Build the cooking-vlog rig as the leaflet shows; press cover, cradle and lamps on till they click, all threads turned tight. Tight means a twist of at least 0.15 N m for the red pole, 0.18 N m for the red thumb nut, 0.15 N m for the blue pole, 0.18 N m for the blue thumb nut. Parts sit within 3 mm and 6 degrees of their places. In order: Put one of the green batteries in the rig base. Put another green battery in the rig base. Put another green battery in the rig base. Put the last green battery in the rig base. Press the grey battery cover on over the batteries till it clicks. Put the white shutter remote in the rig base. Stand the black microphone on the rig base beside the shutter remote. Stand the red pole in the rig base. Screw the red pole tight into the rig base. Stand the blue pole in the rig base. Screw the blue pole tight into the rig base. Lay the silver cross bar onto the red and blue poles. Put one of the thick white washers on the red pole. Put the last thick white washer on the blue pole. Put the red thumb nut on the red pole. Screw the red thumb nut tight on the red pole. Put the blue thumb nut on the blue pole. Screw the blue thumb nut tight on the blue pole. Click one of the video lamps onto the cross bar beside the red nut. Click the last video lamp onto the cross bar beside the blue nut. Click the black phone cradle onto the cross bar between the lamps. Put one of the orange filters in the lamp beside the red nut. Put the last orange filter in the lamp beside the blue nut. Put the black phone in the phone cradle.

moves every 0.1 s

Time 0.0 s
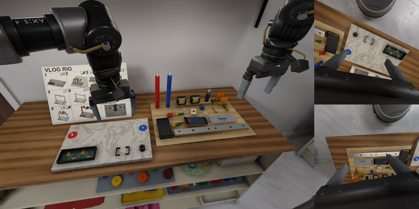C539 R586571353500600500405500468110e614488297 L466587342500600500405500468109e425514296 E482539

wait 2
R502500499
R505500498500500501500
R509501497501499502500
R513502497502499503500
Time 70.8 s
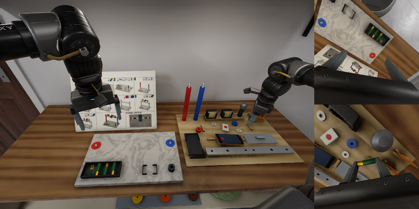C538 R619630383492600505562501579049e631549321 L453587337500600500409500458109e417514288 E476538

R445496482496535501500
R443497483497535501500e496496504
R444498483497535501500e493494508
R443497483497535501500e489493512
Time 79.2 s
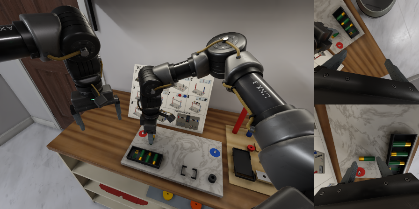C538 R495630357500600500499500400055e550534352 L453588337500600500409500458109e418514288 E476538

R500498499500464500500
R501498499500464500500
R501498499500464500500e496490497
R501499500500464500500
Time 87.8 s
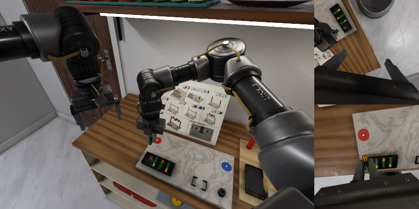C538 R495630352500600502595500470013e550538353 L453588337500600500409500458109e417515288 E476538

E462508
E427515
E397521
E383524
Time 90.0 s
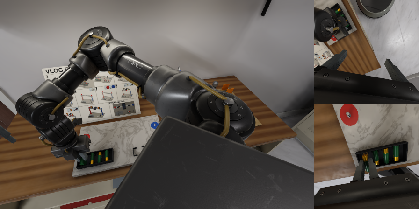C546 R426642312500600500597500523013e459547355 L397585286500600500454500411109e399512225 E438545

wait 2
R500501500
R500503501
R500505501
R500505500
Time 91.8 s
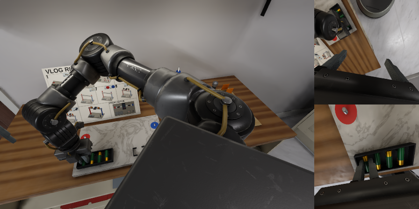C546 R425648312500600500597500523013e458551355 L397585286500600500454500411109e398512225 E438545

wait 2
R501502501
R501500501500500500510
R501499501500500500506
hold
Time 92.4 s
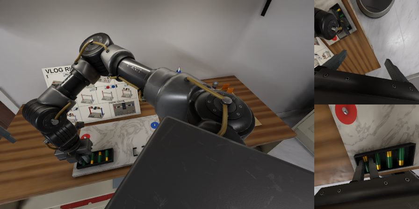C546 R426648312500600500597500523014e459551355 L397585286500600500454500411109e399512225 E438545

R500499500
hold
hold
hold
hold
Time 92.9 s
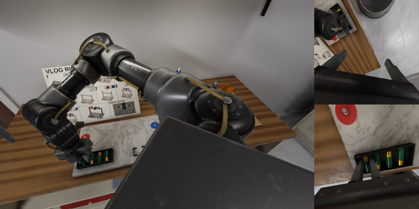C546 R426648312500600500597500523019e459551355 L397585286500600500454500411109e399512225 E438545

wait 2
R500491500
R502483501500499499500e502483502
R510478511500496499500
R521481523499491499500
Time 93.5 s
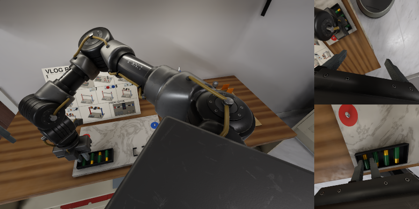C546 R427643313500600500597500525019e460546356 L397585286500600500454500411109e399512225 E438545

R530485534499487500500
R534488540498484500509
R535490541498484499500
R534490540498484499500
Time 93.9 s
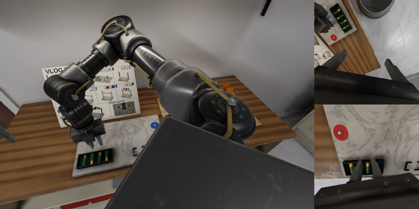C546 R437638325501600498592500540024e476542368 L397585286500600500454500411109e399512225 E438545

R529492533499487499500
R523494525499490500500e532493515
R513497515500494500500
hold
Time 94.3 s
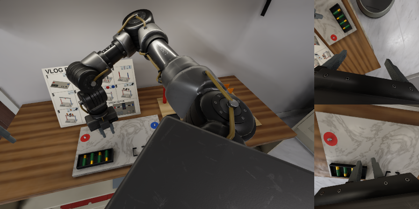C546 R447635338501600497584501555028e488540375 L397585286500600500454500411109e398512225 E438545

hold
hold
hold
B498500496
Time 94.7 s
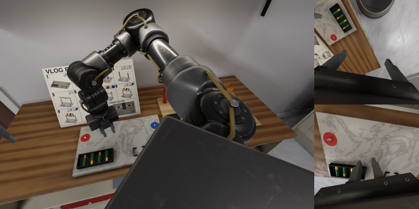C546 R448635338501600497583500555028e489540375 L397585286500600500454500411109e399512225 E438545

B492500484
B484500466
R503499500 L503499500 B477501449
R505498500 L505498501 B471502435
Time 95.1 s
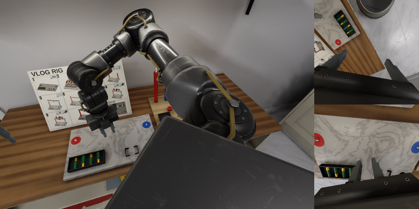C546 R448635338502600497583500555028e490540375 L397586286500600500454500411109e400512225 E438545

R504499501 B467502428
L502499501 B466502429
B468502433
B472502441
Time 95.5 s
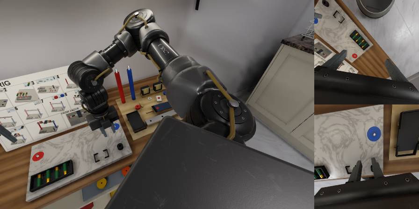C546 R448635338501600497583501555028e489540375 L397585286500600500454500411109e399512225 E438545

B478501455
L498501499 B486501472
R498500499
R496500498 L495501498
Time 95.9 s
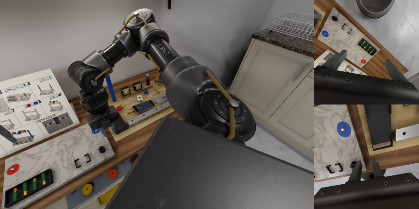C546 R447635338501600497583501555028e488540375 L397585286499600500454500411109e398512225 E438545

hold
L499500499
hold
hold
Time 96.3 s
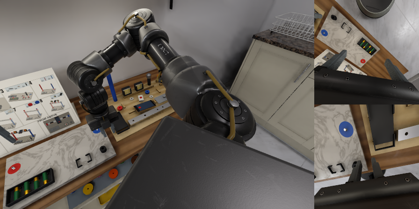C546 R448635338501600497583500555028e489540375 L397585286500600500454500411109e399512225 E438545

R500500500
hold
hold
hold
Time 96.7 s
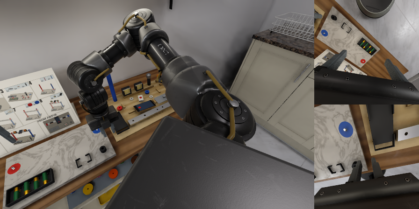C546 R448635338502600497583500555028e489540375 L397585286500600500454500411109e399512225 E438545

R509500510500494500500
R517501521500487500500
R527502534500480501500
R533502541500476501500
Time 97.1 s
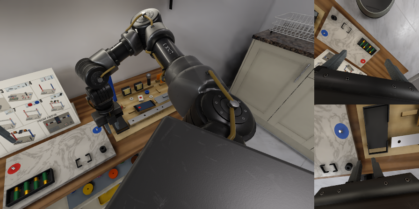C546 R453636345502600497575501567028e497540378 L397585286500600500454500411109e399512225 E438545

R537502546500474501500
R537502546500473501500e553502510
R536502546500473501500e551502507
R536502545500472500500
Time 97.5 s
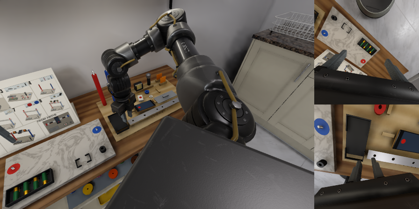C546 R466636362501600497548502588028e517541383 L397585286500600500454500411109e399512225 E438545

R536502545500473500500
R537503545500473500500
R536503545500473501500
R537503545500472501500
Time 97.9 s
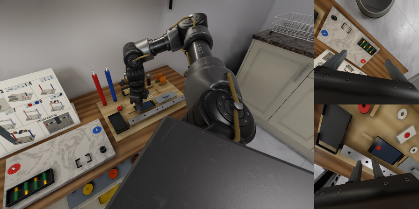C546 R480638380501600497514502599028e535545384 L397585286500600500454500411109e398512225 E438545

R537503544500473501500
R537504543500474500500
R538505543500475500500
R538506543500475500500
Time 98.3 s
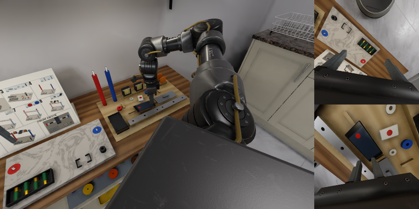C546 R494639397501600497480503598028e547548382 L397585286500600500454500411109e398512225 E438545

R539506542500476500500
R538506540500477500500
R533505534500480500500
R525504526500484500500
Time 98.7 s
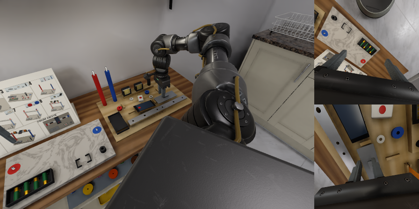C546 R509642412502600496452504588028e553550381 L397585286500600500454500411109e398512225 E438545

R514502515
R505500506501496500500
hold
hold
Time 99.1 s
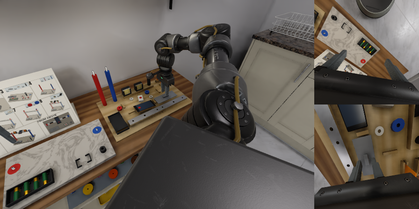C546 R512642416502600497445504583028e553551381 L397585286500600500454500411109e399512225 E438545

hold
hold
R499510499
R499518497501500501500
R500522497
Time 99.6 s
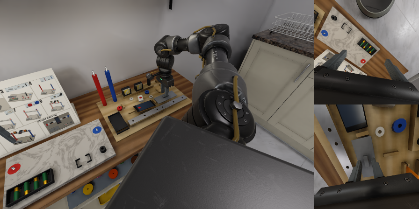C546 R512645416502600498445503583028e553552381 L397585286500600500454500411109e399512225 E438545

R500516498
R500509499501500500500
hold
R500500500
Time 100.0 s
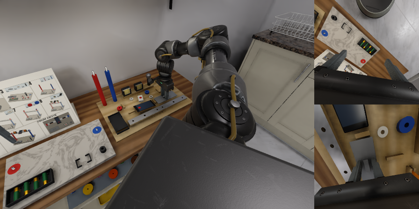C546 R512650415501600499445502583028e553553381 L397585286500600500454500411109e399512225 E438545

R500500500500500500472
hold
hold
hold
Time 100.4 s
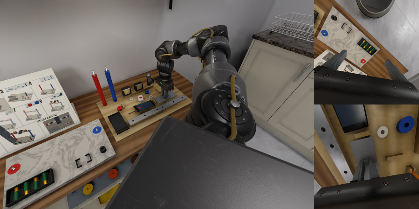C546 R512650415501600499445502583014e552553381 L397585286500600500454500411109e399512225 E438545

hold
hold
R500491500
R498482498
R487478485500501501500
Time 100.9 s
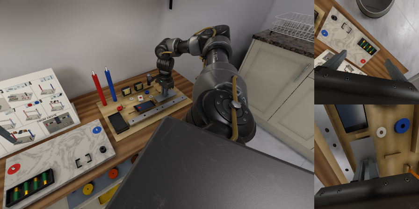C546 R512646414501600499445502583013e554552380 L397585286500600500454500411109e399512225 E438545

R476480470500502501500
R467483458501503501500
R463484455501503501500
R462486453500503502500
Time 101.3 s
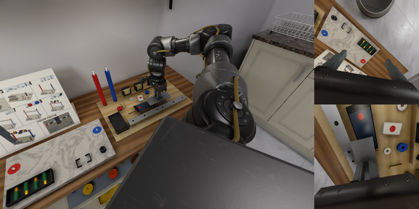C546 R501640402500600500447499585013e554551380 L397585286500600500454500411109e399512225 E438545

R462488453500503502500
R462490453
R461492453499502500500
R460495452498503499500e456489507
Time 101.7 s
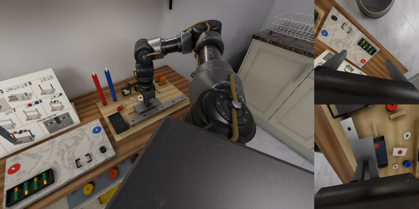C546 R485636381498600501451499587013e545548383 L397585286500600500454500411109e398512225 E438545

R460497453499503499500e452487506
R460498453499503499500e449488504
R461498453e444490500
R461498453499503499500
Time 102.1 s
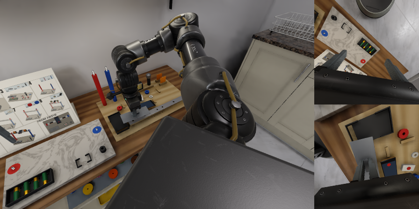C546 R470635363500600500454500589013e525544384 L397585286500600500454500411109e399512225 E438545

R461498453499503499500
R461499453499503499500
R460498453499503500500
R460498453499503500500e441494482
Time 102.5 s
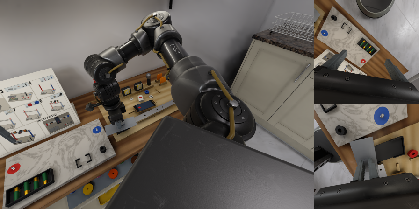C546 R455634346501600499457501590013e502542380 L397585286500600500454500411109e399512225 E438545

R461498454
R466498459499502499500
R473498467
R484499480
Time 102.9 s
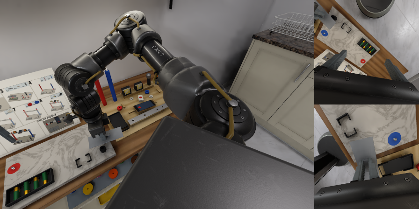C546 R443633331502600498460503591013e482540372 L397585286500600500454500411109e399512225 E438545

hold
hold
hold
hold
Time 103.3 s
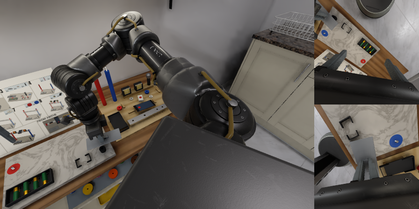C546 R442634330502600498460503591013e480541371 L397585286500600500454500411109e399512225 E438545

B503500505
B513500518
L499500499 B526501536
R495501499 B538501546
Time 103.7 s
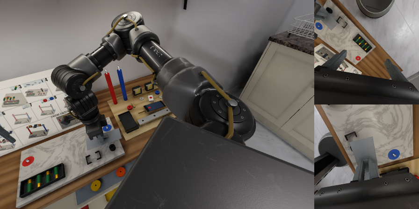C546 R441633330501600498459503591013e478541371 L396584286499600500454500411109e397512225 E438545

L493503499 B544501550
B543501551
B536501545
B524500530
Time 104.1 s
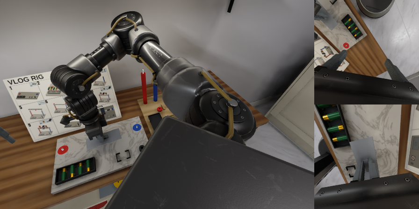C546 R442634330502600497460503591013e484541370 L397585286500600500454500411109e401512225 E438545

B511499512
R504498500 L505498501
R504499501
hold
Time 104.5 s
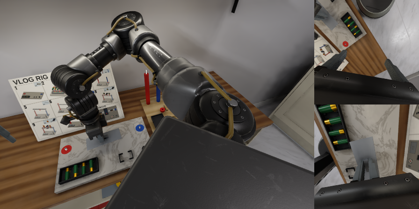C546 R442633330502600498460503591013e479541371 L397585286500600500454500411109e398512225 E438545

hold
hold
hold
hold
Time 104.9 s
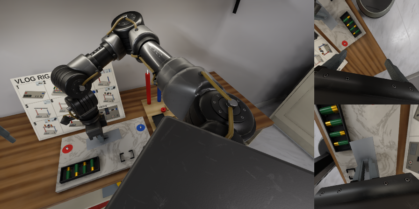C546 R442634330502600498460503591013e480541371 L397585286500600500454500411109e399512225 E438545

hold
hold
hold
R493502490 B500500500
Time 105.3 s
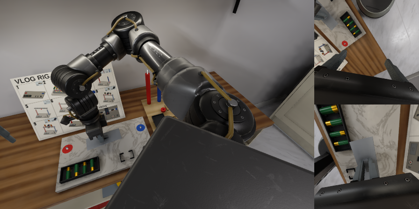C546 R442634330502600498460503591013e480541371 L397585286500600500454500411109e399512225 E438545

R486504479500501500500
R477507466501502501500
R470509459501503501500
R467511454501503501500
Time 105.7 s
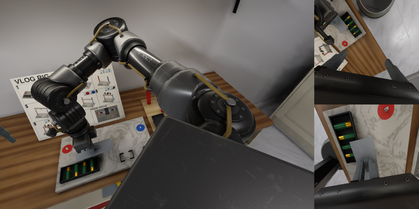C546 R433637317501600499462502593013e468543363 L397585286500600500454500411109e399512225 E438545

R468510455501503501500
R473508461501503501500
R479506470501502501500e474504472
R488503482e485500482
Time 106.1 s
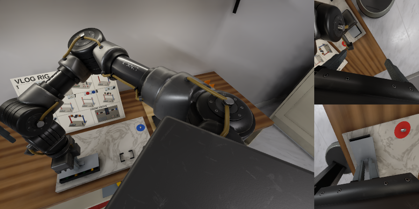C546 R423640303500600500465500594013e455546350 L397585286500600500454500411109e399512225 E438545

hold
hold
hold
hold
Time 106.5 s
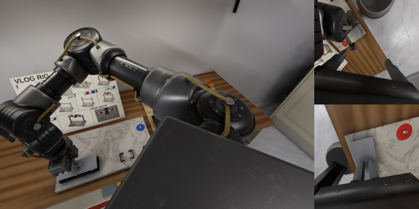C546 R423639302500600500465500594013e453545348 L397584286500600500454500411109e399511225 E438545

hold
R501501501499500501500
R501502502
R501504502
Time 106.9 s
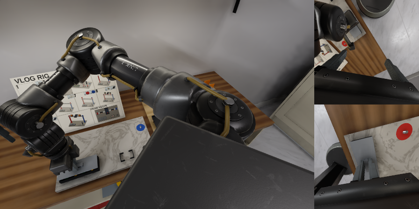C546 R423640303499600499465501594013e454546349 L397584286500600500454500411109e399511225 E438545

R500505501
R500506500
R500505499
R500505499
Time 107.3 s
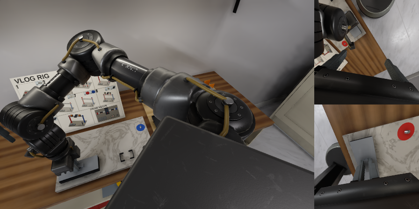C546 R423642303500600499465500594013e454547349 L397584286500600500454500411109e399511225 E438545

R500504500
R500500500500500500500
hold
hold
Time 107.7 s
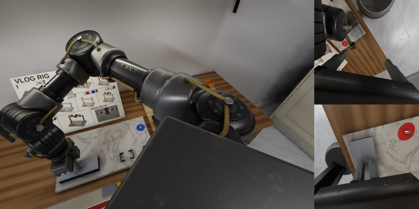C546 R423642302500600500465500594013e453547348 L397584286500600500454500411109e399511225 E438545

hold
hold
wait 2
R500499500
R500498499
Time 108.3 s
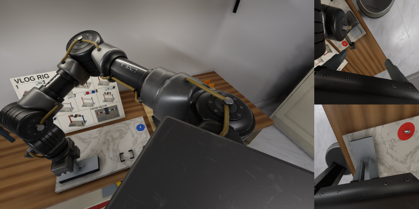C546 R423642303500600500465500594013e453547349 L397584286500600500454500411109e399511225 E438545

R500499499
R500501499
R500503500499500500500
R500503500
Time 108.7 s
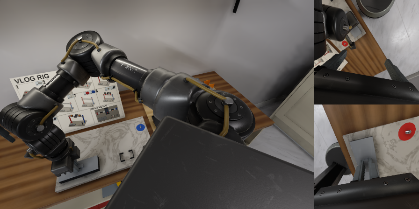C546 R423642302500600499465501594013e453548349 L397584286500600500454500411109e399511225 E438545

R500502500
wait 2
R500502500
R500503500
R500505500
R500507500
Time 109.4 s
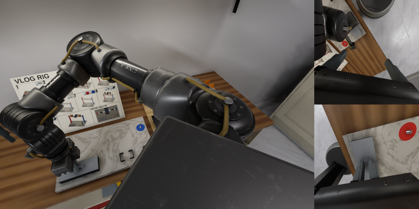C546 R423642302500600499465501594013e453548349 L397584286500600500454500411109e399511225 E438545

R500509500
R500511500
R500512500500500501500
R500512500
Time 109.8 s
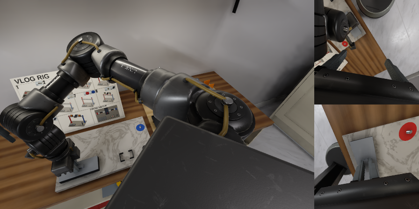C546 R422643303500600499465501594013e453549349 L397584286500600500454500411109e398512226 E438545

hold
hold
R500506500
R500500500
R500498500
